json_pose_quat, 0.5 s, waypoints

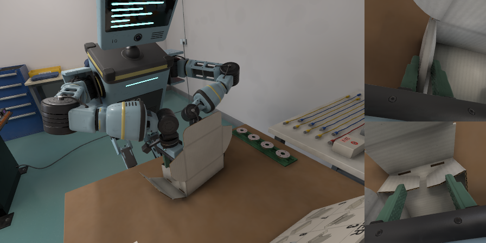R 513 -102 79, -2 1 -100, -100 -4 2, 65. L 517 100 41, 60 2 -80, 8 -100 3, 21. Base. Camera 1008 -388 575, -72 51 -46, 61 79 -9
{"right": {"position": [0.513, -0.102, 0.079], "rotation": [0.004, 0.720, -0.694, -0.010], "gripper": 0.065}, "left": {"position": [0.517, 0.100, 0.041], "rotation": [0.002, 0.947, 0.043, 0.319], "gripper": 0.021}, "base": [0.000, 0.000, 0.000]}

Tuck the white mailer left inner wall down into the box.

{"right": {"position": [0.512, -0.103, 0.067], "rotation": [0.009, 0.721, -0.693, -0.009], "gripper": 0.066}, "left": {"position": [0.518, 0.111, 0.010], "rotation": [-0.019, 0.950, 0.047, 0.310], "gripper": 0.012}}
